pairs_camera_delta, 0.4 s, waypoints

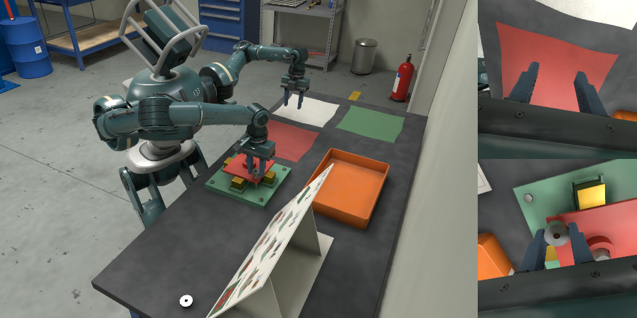R 57 41 1177, 2 82 58, -87 -28 42, 31. L 230 -233 1530, -3 85 53, 87 28 -40, 50. Base. Camera 819, -1 -81 -58

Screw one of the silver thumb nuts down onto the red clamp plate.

R: position x=+0 y=-3 z=-2 grip=-31 | L: position x=+0 y=+1 z=-1 | base forward=+0 left=+0 turn_left=+0.0
